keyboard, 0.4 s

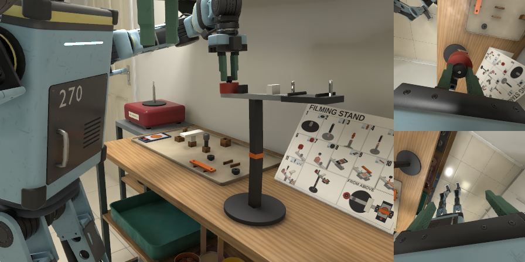R -58 3 568, 0 100 0, -22 0 -98, 110. L 97 121 1018, 6 99 -10, 83 1 56, 29. Base. Camera 498, 0 27 96, 100 0 0

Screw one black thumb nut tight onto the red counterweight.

L> z10
